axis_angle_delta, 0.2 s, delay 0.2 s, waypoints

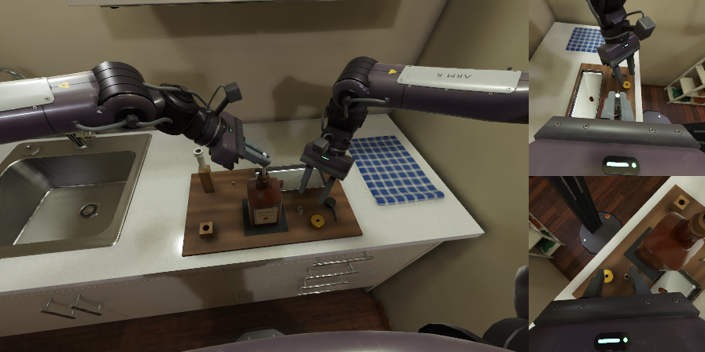R 445 -171 153, -33 30 -89, 67 74 0, 46. L 477 -50 260, 0 -75 -66, -100 0 0, 8. Base. Camera 134 -9 611, 64 -8 -76, -12 -99 0

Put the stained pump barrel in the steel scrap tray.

right position: 1.4 2.9 4.0; rotation: 0.43 0.28 -0.86 33.4
left position: -0.1 0.0 0.0; rotation: -0.98 0.17 -0.11 0.8; gripper: 0.0
base: 0.0 0.0 0.0
